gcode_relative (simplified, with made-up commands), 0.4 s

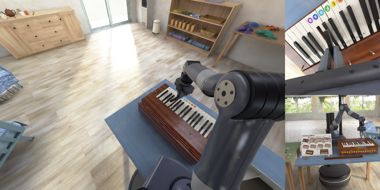R 491 264 235, 0 -1 -100, -44 -90 1, 9. Base. Camera 2 201 775, 50 38 -78, 61 -79 0

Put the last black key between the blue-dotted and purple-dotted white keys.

G91 G1 X10.7 Y17.7 Z-48.2 A0.0 B-0.2 C11.9 S0.3
